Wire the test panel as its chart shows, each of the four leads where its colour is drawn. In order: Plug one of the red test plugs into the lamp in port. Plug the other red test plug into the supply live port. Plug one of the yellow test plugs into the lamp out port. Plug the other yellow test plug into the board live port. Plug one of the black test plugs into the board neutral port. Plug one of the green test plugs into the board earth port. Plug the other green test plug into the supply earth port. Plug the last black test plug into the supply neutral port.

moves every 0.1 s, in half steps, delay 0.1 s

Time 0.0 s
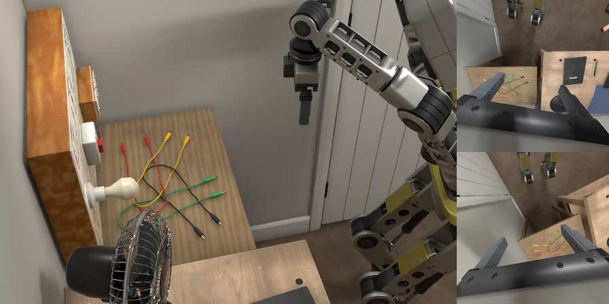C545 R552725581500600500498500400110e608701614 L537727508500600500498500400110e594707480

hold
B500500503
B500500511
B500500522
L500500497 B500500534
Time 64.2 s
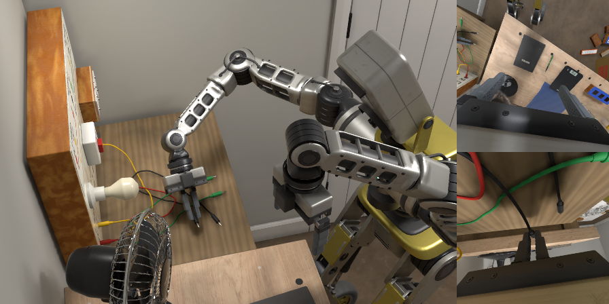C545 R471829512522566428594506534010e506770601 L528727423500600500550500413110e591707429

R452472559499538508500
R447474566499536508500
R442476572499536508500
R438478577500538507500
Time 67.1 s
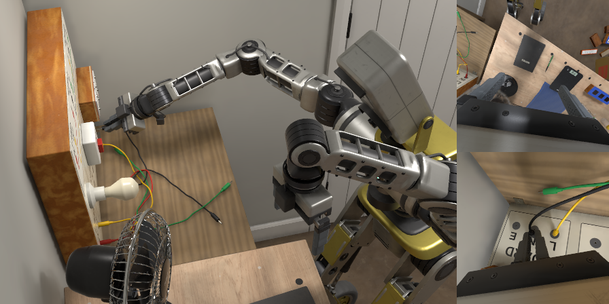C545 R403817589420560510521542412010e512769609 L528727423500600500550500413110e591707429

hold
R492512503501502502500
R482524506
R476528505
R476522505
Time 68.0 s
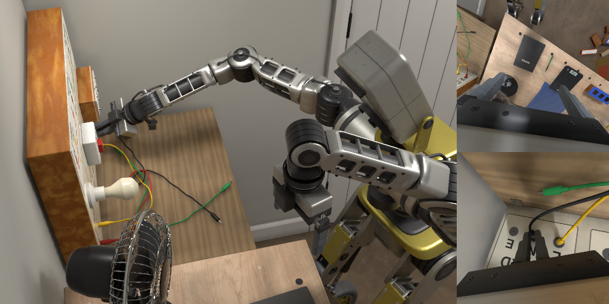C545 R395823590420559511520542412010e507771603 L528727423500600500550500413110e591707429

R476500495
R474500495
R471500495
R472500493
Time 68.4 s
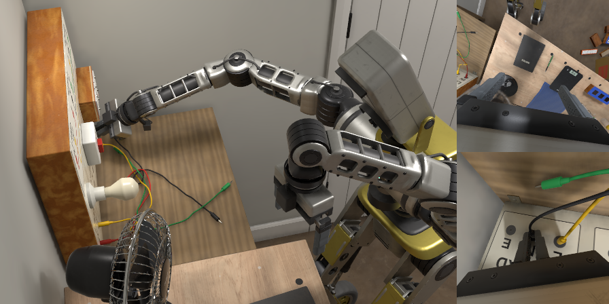C545 R392823589421560511520542412011e504771598 L528727423500600500550500413110e591707429

R474498495
R476498495
R486498498
R496498501
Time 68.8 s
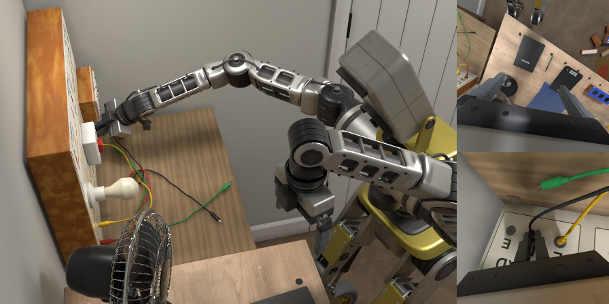C545 R392823589422561512520542412010e503771597 L528727423500600500550500413110e591707429

R497498500
hold
hold
hold
R496498498498498501518
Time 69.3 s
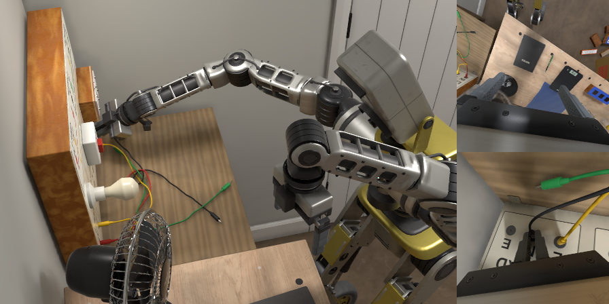C545 R392823589421560511520543412010e504771598 L528727423500600500550500413110e591707429

hold
hold
hold
hold
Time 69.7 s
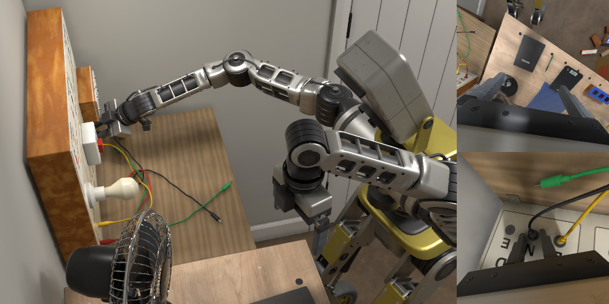C545 R392823589420560510520542412028e503771598 L528727423500600500550500413110e591707429

hold
R506496501500500500496
R513492500
R523486500498504501500
R531484501496508498500
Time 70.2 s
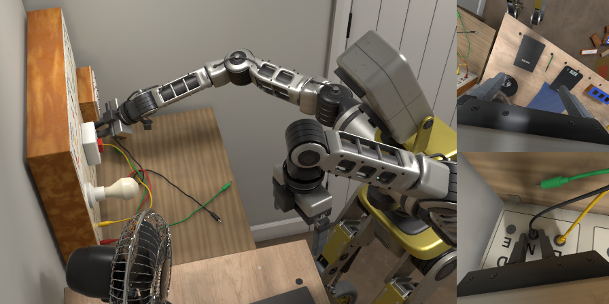C545 R393822589420560510520542412024e505771600 L528727423500600500550500413110e591707429

R533486507492516496500
R530490510486524495500
R528492511484528495500
R528494514484530495500
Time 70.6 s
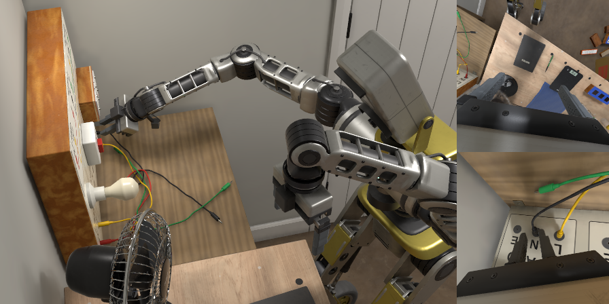C545 R400819590423562516510536407024e509770605 L528727423500600500550500413110e591707429

R528496514485530497500
R527498512483530498500
R524504509483530498500
R522512506483530498500
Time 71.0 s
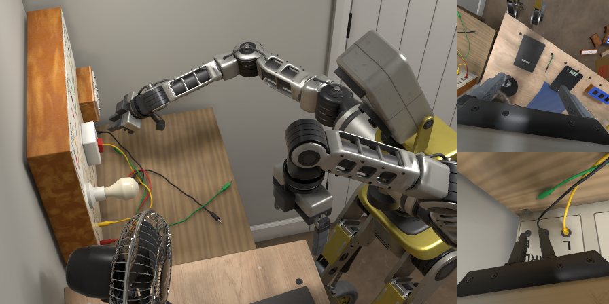C545 R406818593429566524489524404024e511769607 L528727423500600500550500413110e591707429

R521520501484532499500e494496495
R520524497486532501500e490498493
R519524495487532503500e488502491
R519526498487532503500e491504492
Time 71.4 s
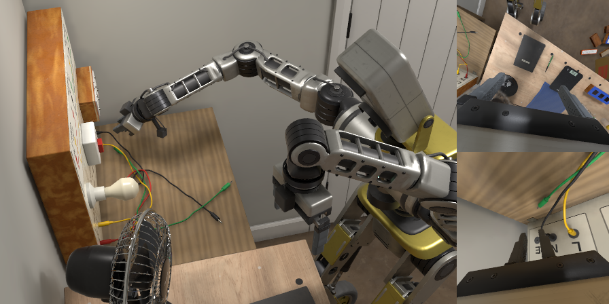C545 R411822593436570532467513407024e510769606 L528727423500600500550500413110e591706429

R519524498487530503500e491502492
R518522497487528503500
R513518497490520503500
R507512500494514502500
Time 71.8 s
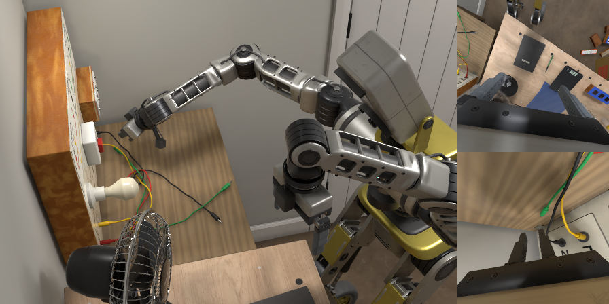C545 R415827593443572539446503416024e508770604 L528727423500600500550500413110e591707429

hold
R502500499
hold
hold
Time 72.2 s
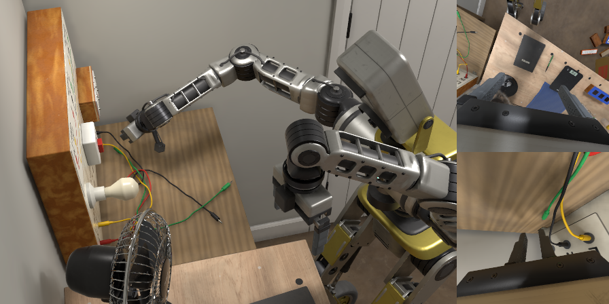C545 R416828593445573541441500420024e508770604 L528727423500600500550500413110e591707429

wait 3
R492512503
R485524504
R480532500
R476528495
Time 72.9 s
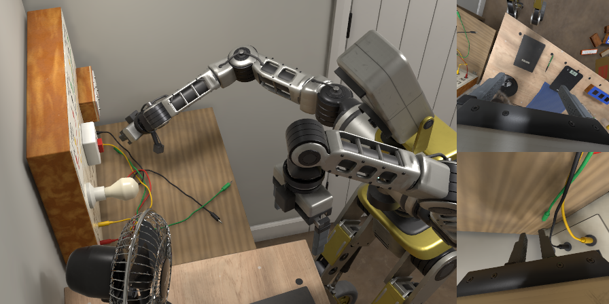C545 R414831593445573541441500419024e507771602 L528727423500600500550500413110e591707429

R476518485
R479508479
R483504478
R485506481
